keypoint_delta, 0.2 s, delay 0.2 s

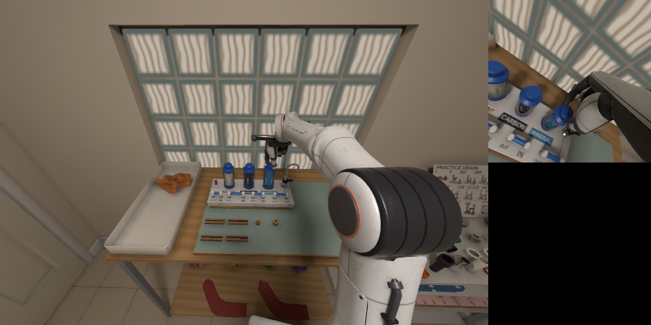R 130 495 681, 0 100 1, 2 -1 100, 11, tips 6 43 177, 35 88 179, 9 63 100, -14 58 89, -30 58 80. Base. Camera 697, 0 58 81, 100 0 0

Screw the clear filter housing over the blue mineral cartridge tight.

R499501499501499510501500491t517506498i487496498m500500500r500500499l500500500 B500500500
